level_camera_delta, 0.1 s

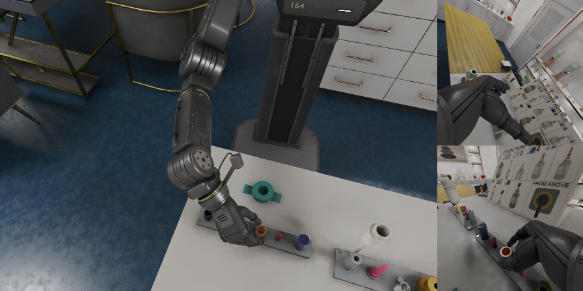R 85 607 214, 66 74 8, 13 0 -99, 15, tips 13 20 105, 13 58 105, 6 37 63, -8 34 55, -18 33 50. L 394 234 276, -67 32 -67, -74 -36 57, 81, tips 13 10 103, 18 -89 104, 3 -89 105, -11 -90 102, -24 -88 86. Base. Camera 640, 0 81 58, 100 0 0

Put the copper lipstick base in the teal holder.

R500503500500500500495t500503499i500496499m500500500r499500500l500500500 L500500500500500500500
